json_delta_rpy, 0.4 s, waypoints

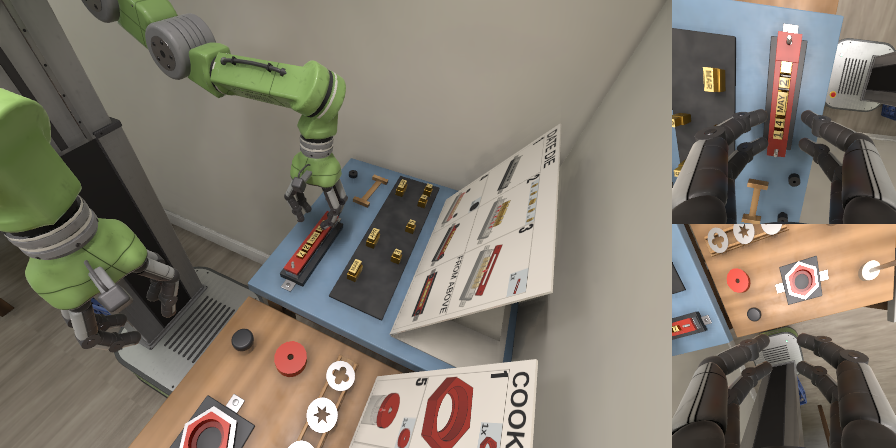R 426 -212 192, 4 3 -100, -24 -97 -4, 30, tips 18 -23 147, 18 22 146, -18 22 146, -18 -23 147. L 483 135 88, 2 -11 -99, -100 -8 -1, 37, tips 18 26 147, 18 -26 147, -18 -27 146, -18 26 147. Base. Camera 726 -284 566, -29 63 -72, 90 44 2

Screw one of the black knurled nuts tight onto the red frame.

{"right": {"position": {"x": -0.6, "y": 1.2, "z": 0.5}, "index": {"index_x": 0.0, "index_y": 0.6, "index_z": 0.3}, "middle": {"middle_x": 0.0, "middle_y": 0.6, "middle_z": 0.3}, "ring": {"ring_x": 0.0, "ring_y": -0.3, "ring_z": 0.3}}, "left": {"position": {"x": -27.3, "y": 111.9, "z": 6.2}, "rotation": {"roll": -21.1, "pitch": -1.2, "yaw": 18.3}, "thumb": {"thumb_x": 0.0, "thumb_y": 0.6, "thumb_z": 0.0}, "index": {"index_x": 0.0, "index_y": -0.3, "index_z": 0.0}, "middle": {"middle_x": 0.0, "middle_y": -0.7, "middle_z": -0.1}, "ring": {"ring_x": 0.0, "ring_y": 0.6, "ring_z": 0.0}}}
